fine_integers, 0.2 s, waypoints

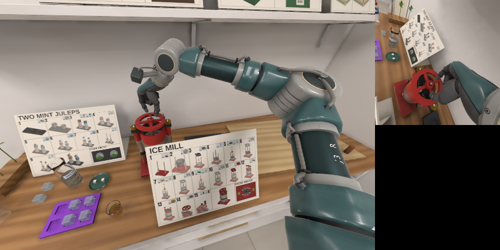R 575 11 322, 1 1 -100, 75 67 2, 23, tips 15 20 125, 16 73 126, 6 44 74, -10 40 65, -21 39 59. Base. Head -14 37. Camera 139 -23 573, 77 -20 -61, -25 -97 0
57512,1052,32229,12805,28609,241,2282,1490,2033,12475,1568,7277,12592,645,4352,7425,-993,4012,6549,-2113,3908,5860,0,0,0,-2497,6501

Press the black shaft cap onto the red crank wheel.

56847,-2461,33442,15004,27517,237,2294,1501,2046,12478,1564,7236,12588,643,4366,7376,-1003,3984,6504,-2095,3909,5917,-3,-4,-1,-2488,6501
